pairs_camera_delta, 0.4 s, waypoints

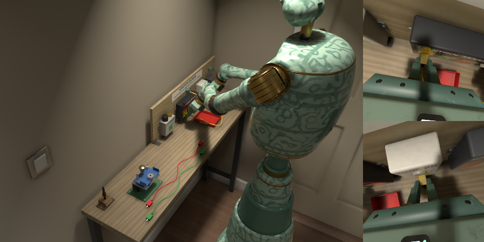R 160 -160 2018, -43 54 72, 50 -52 69, 17. L 43 -41 1857, -45 54 71, 51 -50 70, 17. Base. Camera 1982, 2 -81 -59

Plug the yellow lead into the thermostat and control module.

R: position x=-3 y=+0 z=+4 grip=+20 | L: position x=-1 y=-1 z=+3 rotation rx=+0.1 ry=+0.1 rz=+0.2 grip=+15 | base forward=+0 left=+0 turn_left=+0.0
